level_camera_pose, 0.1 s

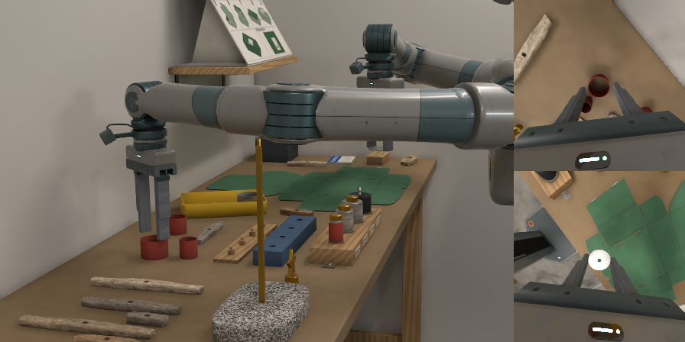R 296 347 2089, 0 100 0, -53 0 85, 52. L -214 435 1646, 0 100 0, -56 1 83, 67. Base. Camera 1290, 0 19 98, 100 2 0
R574587772500600500447500585052 L446609662500600500444501583067 B500500500

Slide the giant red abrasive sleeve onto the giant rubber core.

R574587772500600500447500585042 L446614661500600500444500583067
